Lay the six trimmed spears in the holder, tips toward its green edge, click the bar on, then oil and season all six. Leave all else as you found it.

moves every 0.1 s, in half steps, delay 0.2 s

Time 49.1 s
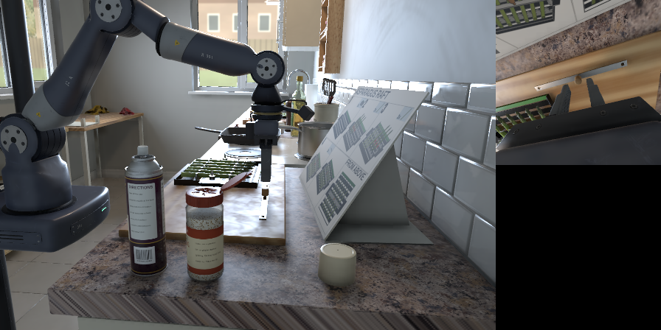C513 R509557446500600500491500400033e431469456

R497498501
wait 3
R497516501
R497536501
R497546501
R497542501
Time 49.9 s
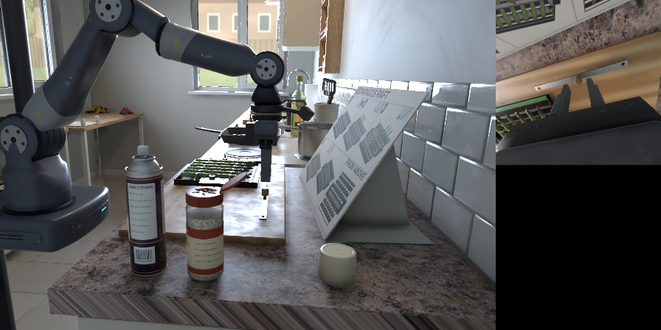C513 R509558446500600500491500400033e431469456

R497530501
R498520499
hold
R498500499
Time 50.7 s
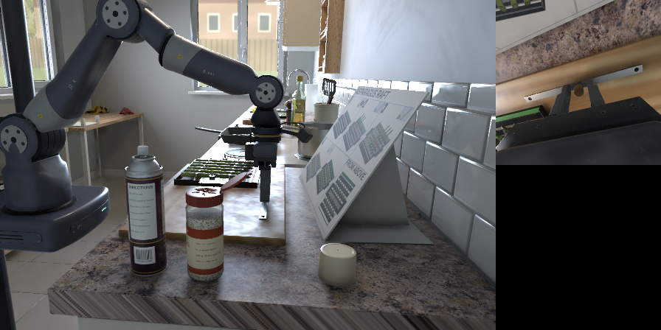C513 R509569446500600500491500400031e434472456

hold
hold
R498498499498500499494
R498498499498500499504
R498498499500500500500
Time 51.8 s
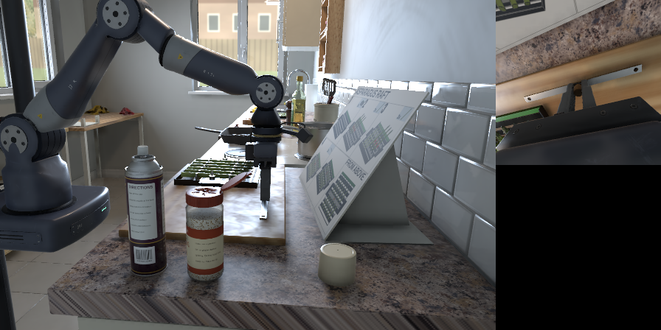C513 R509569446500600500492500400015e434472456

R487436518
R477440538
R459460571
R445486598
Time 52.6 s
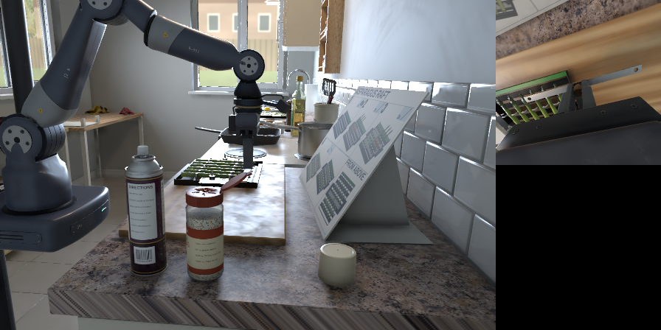C513 R498555467500600499491499400015e421461466

R443498601
R451498585
R466500559
R481500535
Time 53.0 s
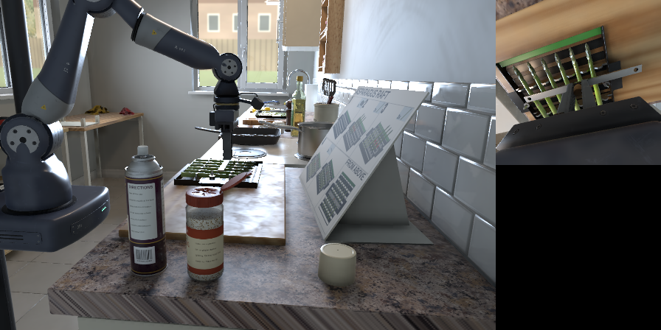C513 R484556492500600500491500400015e411456474

R491500515
hold
R498498499500500500500
hold
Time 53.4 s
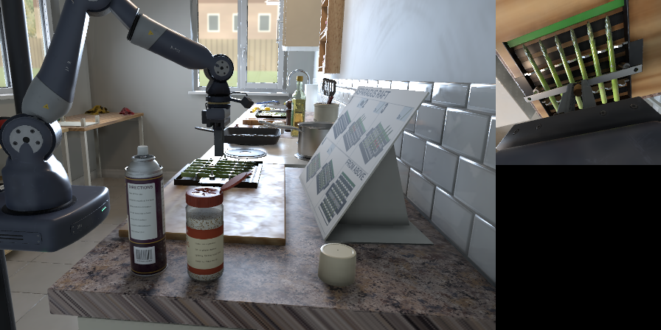C513 R479556501500600500491500400015e409455477

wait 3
R499500497
hold
R499498497
hold
hold
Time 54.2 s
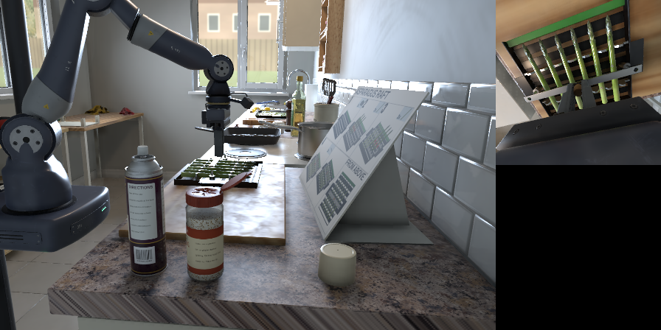C513 R479556501500600500491500400015e409455477

R497510498
R496522500
R498524499
R498520499
R498520499
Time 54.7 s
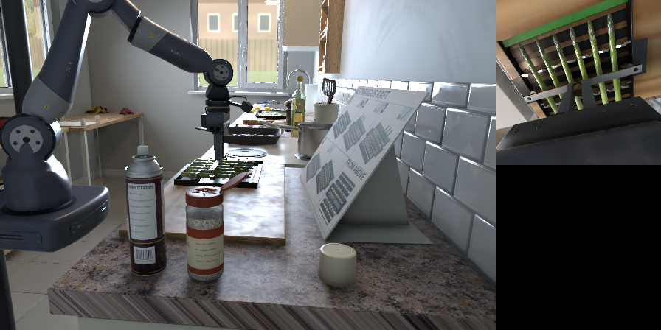C513 R479559501500600500490500400015e410456478

R498520499
R499518497
R499526497
hold
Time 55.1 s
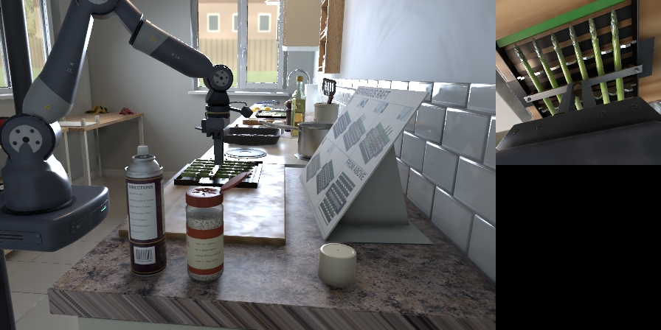C513 R479562501500600500490500400015e412456478

hold
R499512497
R498504496
R498496496
R498488496
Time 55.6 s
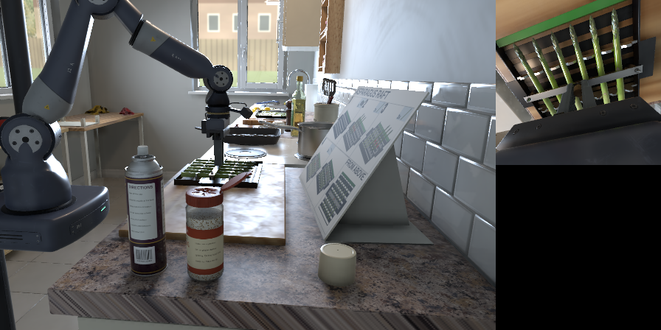C513 R479562501500600500491500400015e412457478

hold
hold
R500488500
hold
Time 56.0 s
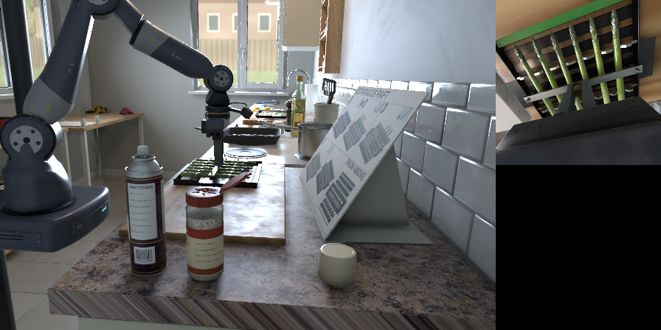C513 R478562501500600500491500400015e411457478

hold
R498494499
R498498499500500500519
hold
R497496498500500500500
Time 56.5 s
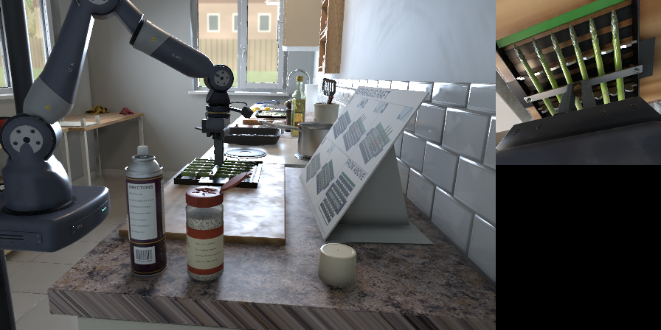C513 R479562501500600500490500400015e412457478

hold
R498498496
R499480497
R498458496500500500540
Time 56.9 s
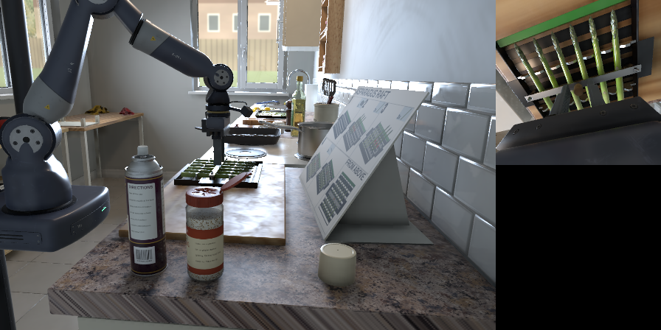C513 R479562501500600500490500400034e411456478

R491444480500502500540
R484442457500504500540
R473452425501506503500
R465464397501510503500
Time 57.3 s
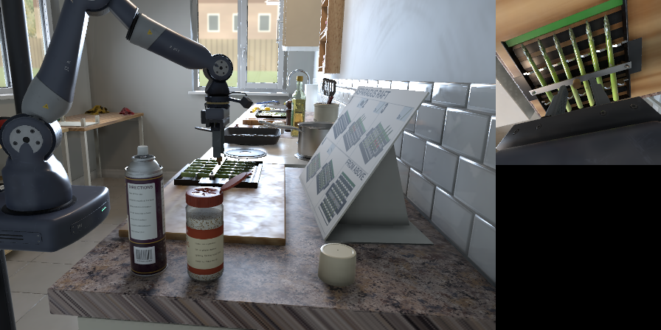C513 R478554499500600500490500401049e407454476

R460470384501512503500
R459472383498512503500
R460472382498512503500
R460472382501512503500
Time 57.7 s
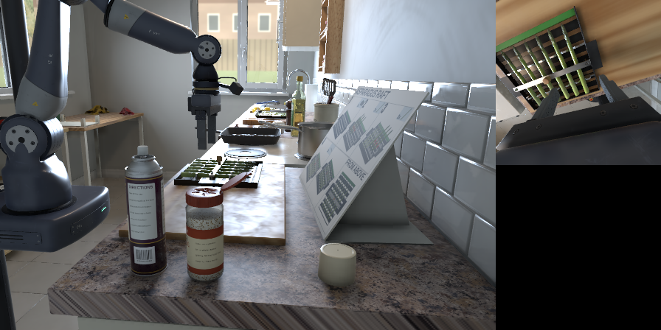C513 R472545479499600501483501401080e397450468

R459470379501512503500
R461470380498512503500
R459472379498512503500
R460472382500512504500
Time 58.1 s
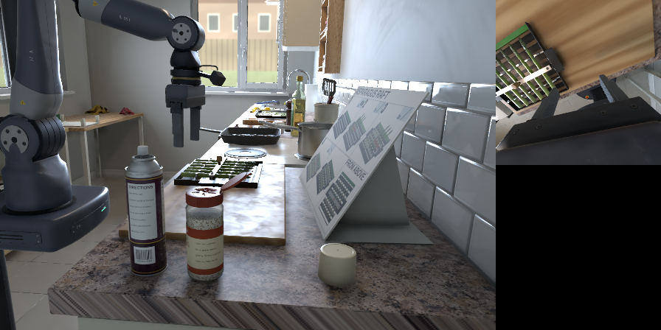C513 R463539454497600502474501403080e387447463

R464470382500512504500
R469470378498512503500
R479472377499512502500
R489472376501512503500
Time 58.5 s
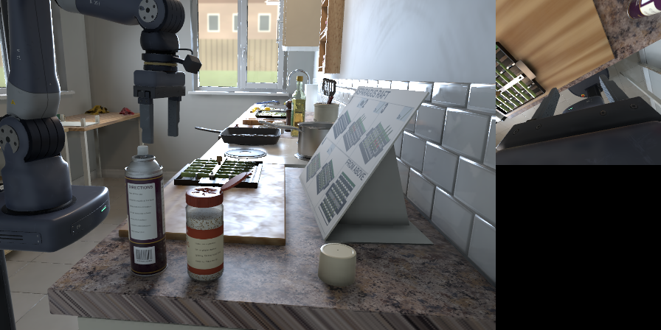C513 R455532428495600503466501406080e385447459

R499472375500512504500
R508472379498512503500
R514476392499510502500
R515482413499508502500
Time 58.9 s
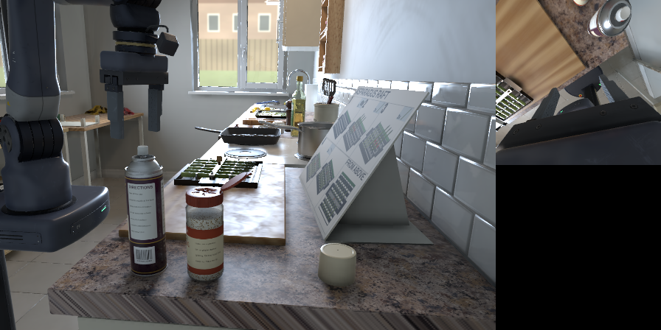C513 R453526401494600504457501410080e391449449

R511486439499506502500
R508492463
R503496483
hold
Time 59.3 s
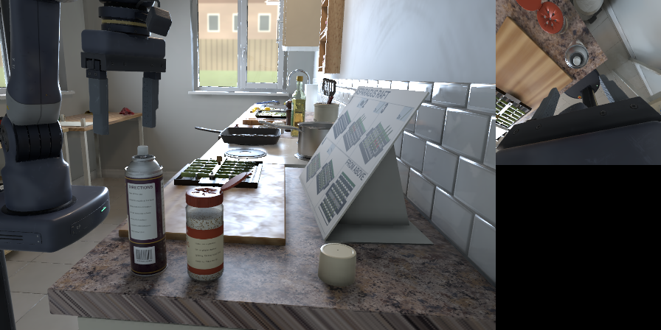C513 R456521382493600505452500412080e399455438

hold
hold
hold
hold
hold
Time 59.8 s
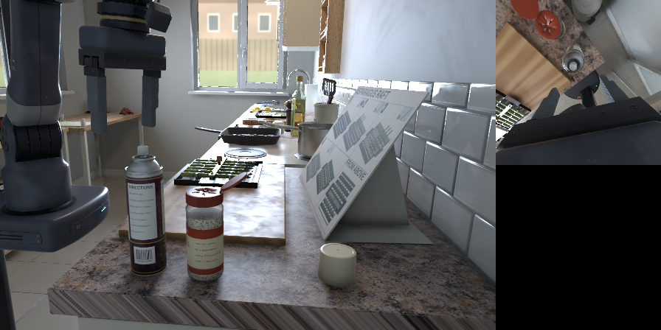C513 R457521380493600504452500412080e400456436

R501500503
hold
R499498502
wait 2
R511516493502502504500
R523534486505502508500
R533558480505502510500
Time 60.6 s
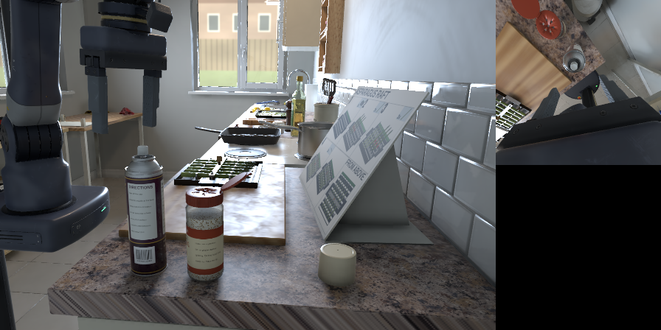C513 R457521380493600504452500412080e400456436

R532572482505502510500
R517576492
R500572500
R491552504
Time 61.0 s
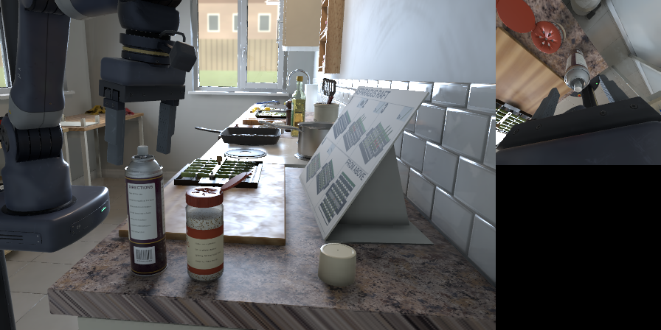C513 R463533376486599508450500413080e410463428

R491534504500500500500
R495516504
hold
R499500502
